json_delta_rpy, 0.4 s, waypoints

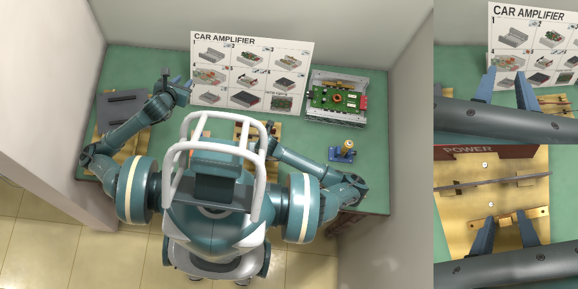R 345 -123 26, 25 2 -97, 9 -100 1, 34. L 462 163 293, 78 -22 -58, -27 -96 1, 30. Base. Camera -213 -45 1539, 35 6 -93, 12 -99 -2

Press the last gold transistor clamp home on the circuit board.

{"right": {"position": {"x": 0.1, "y": 0.2, "z": 0.3}, "grip": 0.00}, "base": {"forward": 0.2, "left": -0.1, "turn_left": 0.0}}
